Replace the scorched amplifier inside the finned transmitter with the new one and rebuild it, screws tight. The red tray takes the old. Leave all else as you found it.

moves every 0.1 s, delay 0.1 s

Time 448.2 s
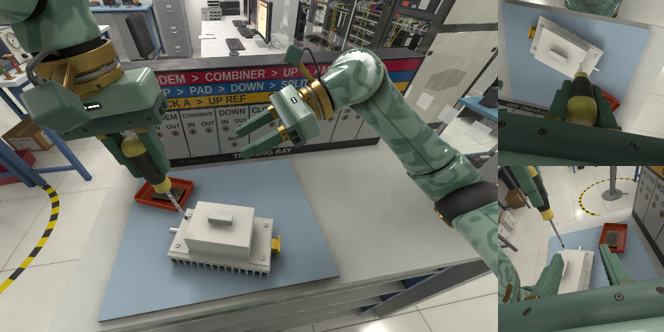C544 R495555324413548485483500599052e592568298 L463550302513599502401514490029e390506273 E493544

L510502510490446487500
L511502509487446487500
L511502509485448486500
L510502510483448486500e496496493
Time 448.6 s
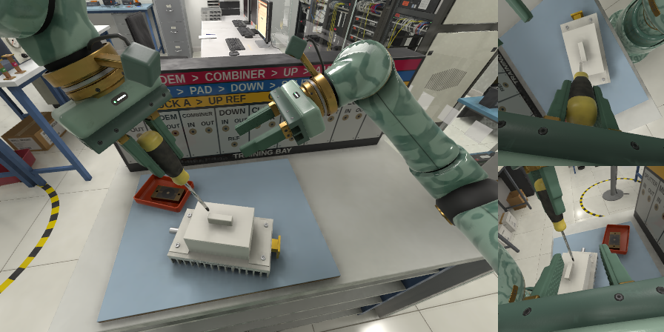C544 R495552321413548485483500599052e593567298 L469551307532595505453520414029e388505270 E493544

L510502510481449486500e497494493
L510502509479450486500e498494494
Re498503500 L510502509477452485500e498496495
L510502509474453484500e499495495
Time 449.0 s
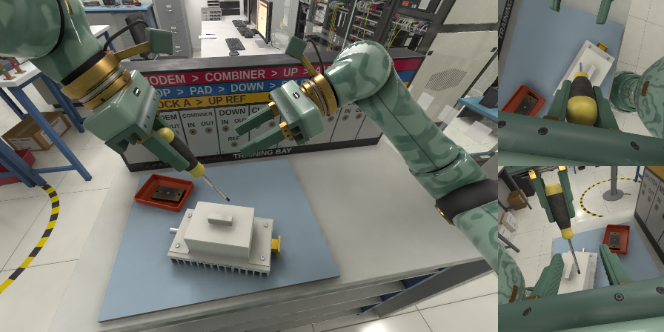C544 R495552321413548485483500599052e593567298 L473553311547588508528494404029e387503267 E493544

L510501509472454484500e500498498
L510501509471455485500e498504501
L510502509469456485500e496512504
L509501509467458484500e494517505
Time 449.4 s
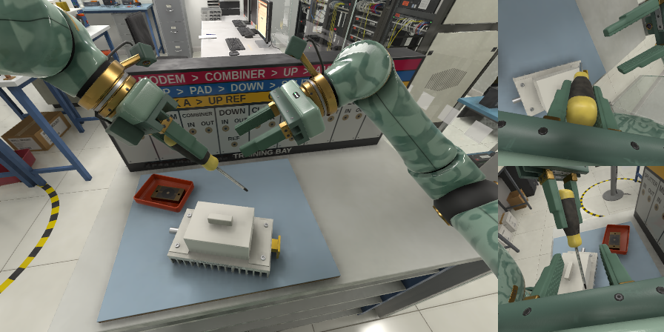C544 R495552321413548485483500599052e592568298 L477553315561579510573449455029e386503266 E493544

L508501508468462484500e495515504
L505500505479476490500e497508502
Le499503501
hold
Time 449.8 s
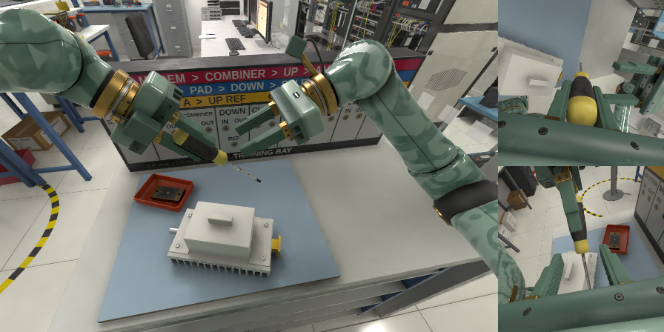C544 R495552321413548485483500599052e592568298 L480554318570571511570429510029e385508268 E493544

hold
R490505498500501500500
R481510496500502500500
R478511496
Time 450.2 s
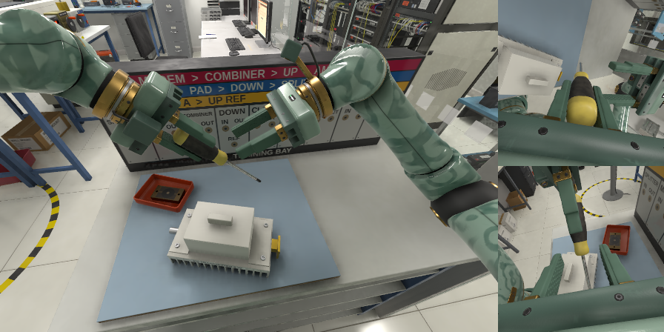C544 R493553321413547485484501599052e591568298 L480554318570571512570429511029e385508268 E493544

R481510496499501500500
R483509496
R485508497
R490505498
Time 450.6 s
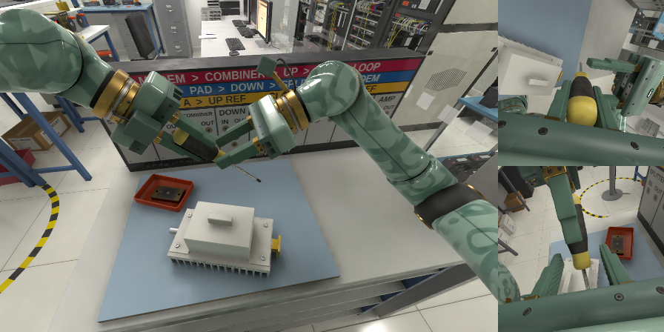C544 R484558319413547486485502599052e586571299 L480554318570571512570429511029e385508268 E493544

hold
hold
R501499499500500500460
R501499499500500500460
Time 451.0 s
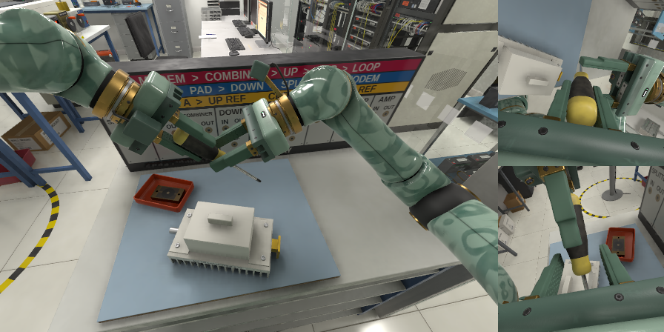C544 R482559319413547486485502599052e584572299 L480554318570571511570429511029e385508268 E493544

R500499499500500500460
R500499500501500500473
hold
hold
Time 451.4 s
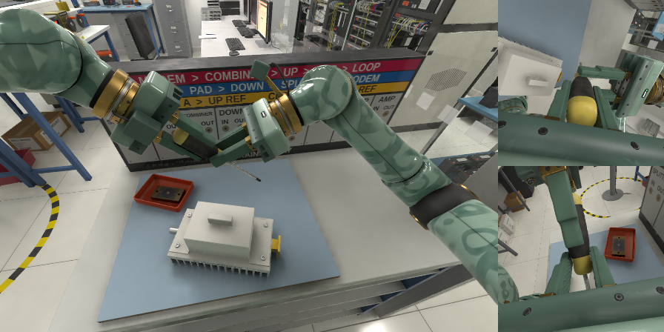C544 R482559319413547486485501599027e584572300 L480554319570571512570429511029e385508268 E493544

L500500498499500500500
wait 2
L501500499499500500527
hold
R500500500500501500500
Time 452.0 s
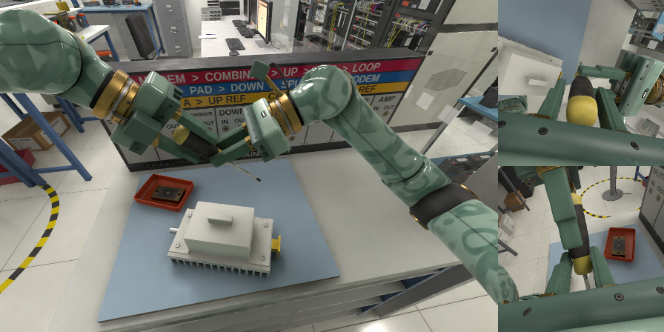C544 R482559319413548486485501599027e584572300 L480554318570571512570429511055e385508268 E493544

hold
L498498499
L491491498
L483482497e487505488
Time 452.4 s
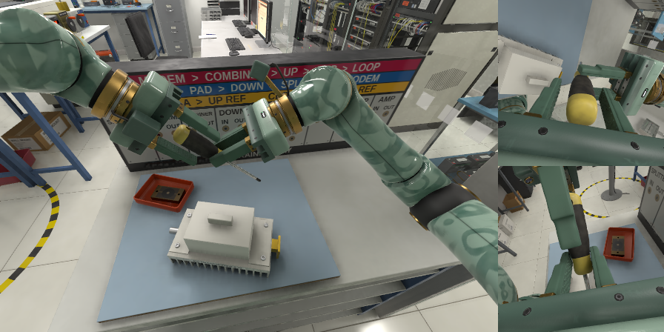C544 R482559319413547487486501599027e584572299 L479553318570571512570429512056e385508268 E493544

R500499499 L476475496e485506485
L472472495e485502481
L476474496e488503485
L482481497e491505490
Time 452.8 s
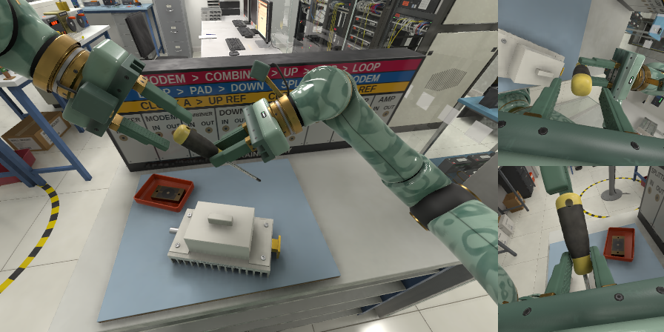C544 R482559319413548487486501599027e584572299 L469543317570570512570429512056e379509261 E493544

L490489498e495505496
Le498503499
hold
hold
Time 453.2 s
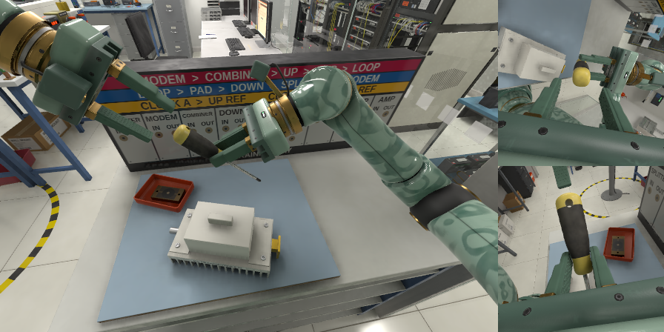C544 R482559319413548487486501599027e584572299 L465539316570571512570429512056e376511259 E493544

R501507510501500495500
R502516521502500489500
R504522529503499485500
R505525533503500484500
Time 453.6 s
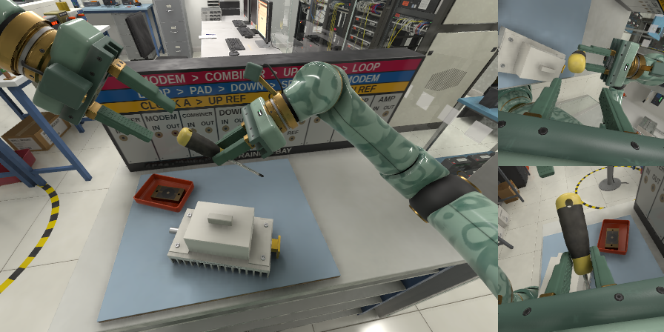C544 R483563325418556487485501599027e583569301 L465539316570571512570429512056e376511259 E493544

R505525535503500483500
R504525535504500482500
R504525535504501482500
R505526535504501482500
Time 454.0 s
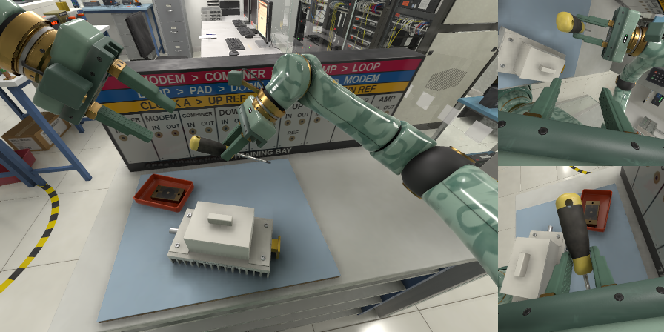C544 R485575341436576490485501599027e577558307 L465539316570571512570429512056e376511259 E493544

R506527535504500482500
R505529534503500483500
R504536529503500486500
R503543522503500489500
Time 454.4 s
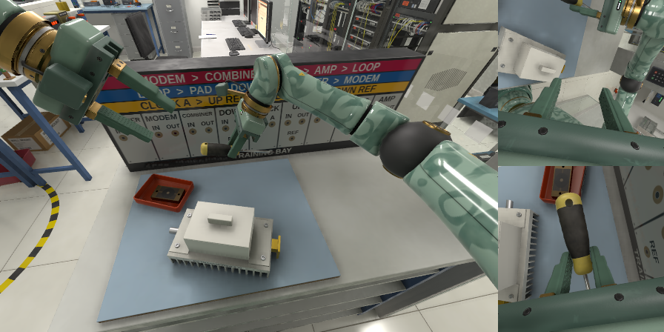C544 R487586354455589492485501599027e565549311 L465539316570571512570429512056e376511259 E493544

R502548513502501493500
R501548505501501497500
R500542500501500499500
R499532499
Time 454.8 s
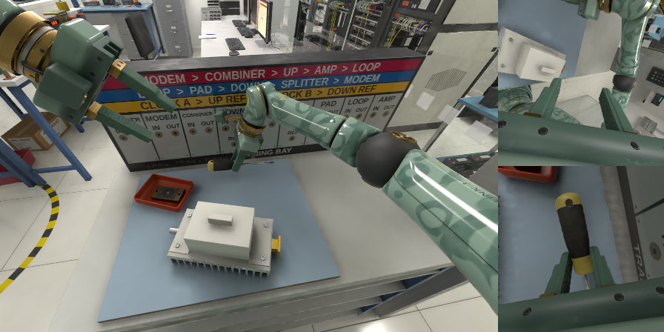C544 R488608361465594495485500599027e556554310 L465539316570571512570429512056e377511259 E493544

R500519499
R500510499
R500506500
R500505499
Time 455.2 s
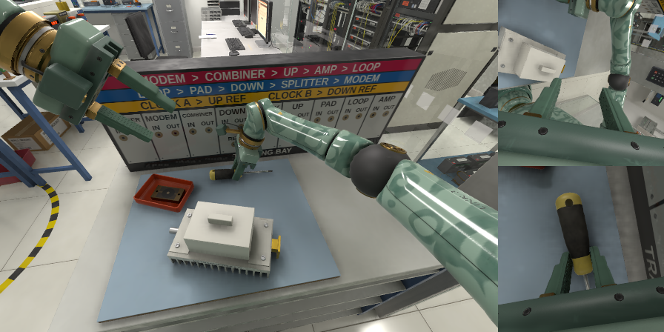C544 R488616361465594495485500599027e555559309 L465539316570571512570429512056e376511259 E493544

hold
hold
R500503499500500500525
hold
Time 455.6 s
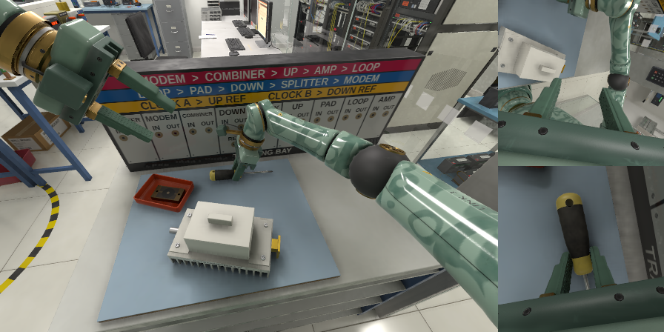C544 R488616361465594495485499599027e555559309 L465539316570571512570429512056e376511259 E493544

hold
hold
R499499499
R499489499
R500478499
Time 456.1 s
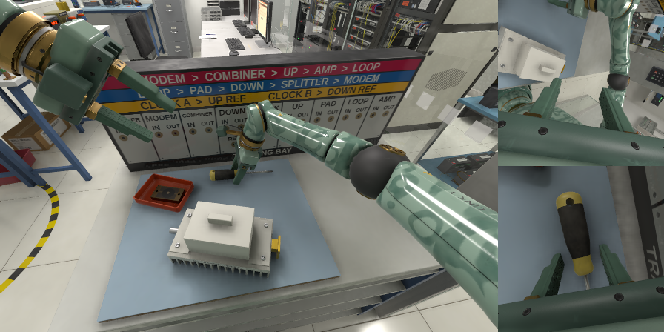C544 R488616360465594495485499599052e555560309 L465539316570571512570429512056e376511259 E493544

R501470498
R501468495
R502466488
R504465483
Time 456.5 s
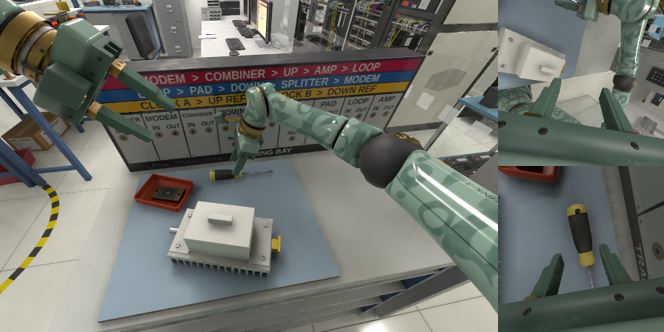C544 R488603359465594496485499599052e558554311 L465539316570571512570429512056e376511259 E493544

R504469482
R503476484
R502487490
hold
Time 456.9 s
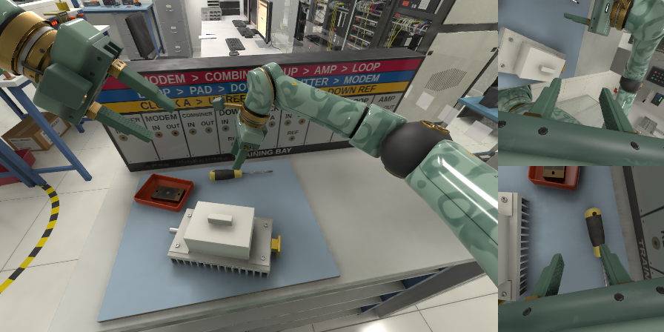C544 R489592352465594496485499599052e565549311 L465539316570571512570429512056e376511259 E493544

hold
hold
hold
hold
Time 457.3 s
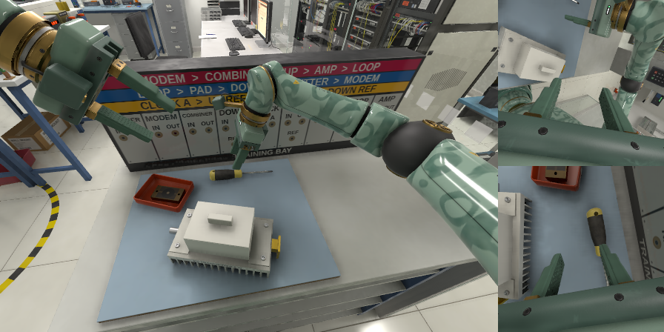C544 R489591352465594495485499599052e566549311 L465539316570571512570429512056e376511259 E493544

hold
hold
hold
hold
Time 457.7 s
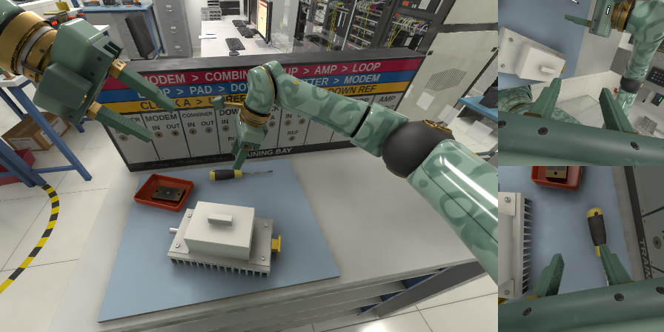C544 R489591352465594495485499599052e566549311 L465539316570571512570429512056e376511259 E493544

hold
hold
hold
hold
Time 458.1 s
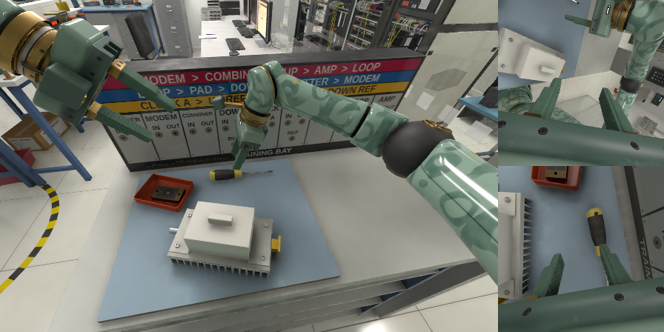C544 R489591352465594495485499599052e566549311 L465539316570571512570429512056e376511259 E493544

done
